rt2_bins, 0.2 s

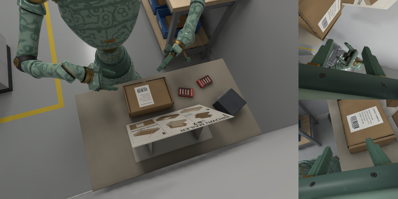R 423 -41 174, 7 76 -65, 99 -10 0, 70. L 415 198 174, 54 -82 -20, 34 0 94, 60. Base. Camera 833 -51 946, -33 17 -93, 31 95 6

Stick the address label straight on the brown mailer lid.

1 128 128 128 128 128 128 93 128 128 128 128 128 128 116 128 128 128
